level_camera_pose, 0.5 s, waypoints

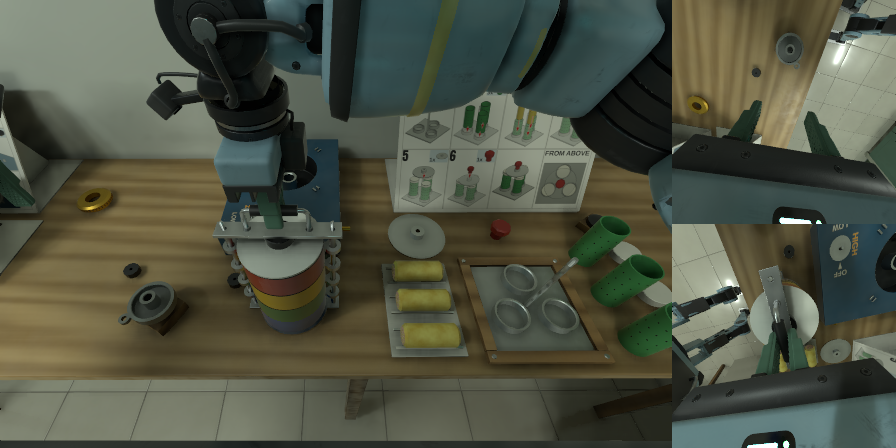R -74 275 248, 1 100 -1, 1 1 100, 13. L -379 260 224, -1 100 -1, 3 -1 -100, 60. Base. Head 0 50. Camera 1320, 0 77 64, 100 0 0
R482569312501600499501501600013 L405565306499600499503499400060 B500500500 E500500

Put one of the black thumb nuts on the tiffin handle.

R482569312501600500501500600044 L405565306498600500503500400060
